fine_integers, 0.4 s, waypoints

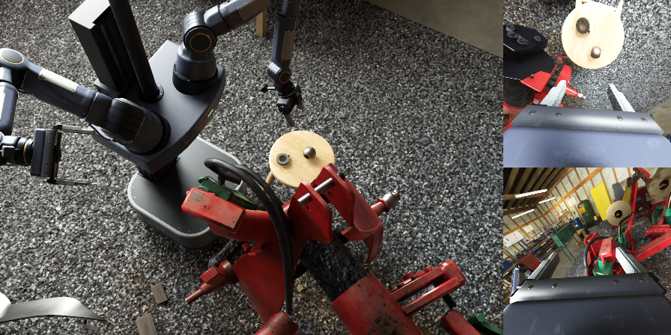R 193 -408 1343, 88 46 -7, 40 -82 -40, 110. L 400 297 762, 37 -1 -93, -12 99 -6, 80. Camera 830 -646 2349, -26 37 -89, 85 53 -2
19293,-40806,134309,-19452,-694,-16365,11000,39970,29656,76183,-1849,27544,-486,8000

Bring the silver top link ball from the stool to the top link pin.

19281,-40813,134311,-19444,-694,-16374,11000,42311,31081,60593,-3318,26995,829,8000
